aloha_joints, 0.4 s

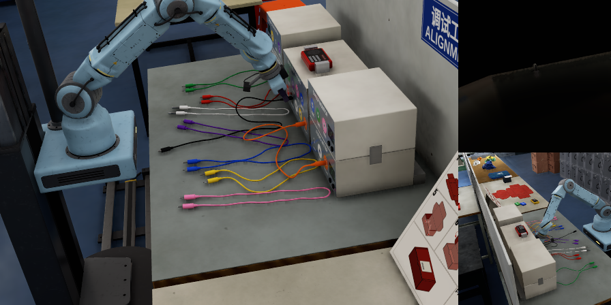R joints 12 47 27 97 -65 30 45, 678 57 58, 39 -1 -92, 0 -100 1, 11. Torso joints 485. Base. Camera 380 -1637 889, 5 86 -51, 99 -13 -11
[0.205, 0.826, 0.478, 1.685, -1.131, 0.526, 0.794, 0.15, 0.485, 0.000, 0.000, 0.000]

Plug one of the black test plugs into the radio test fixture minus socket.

[0.201, 0.818, 0.470, 1.699, -1.137, 0.510, 0.812, 0.34, 0.486, 0.000, 0.000, 0.000]
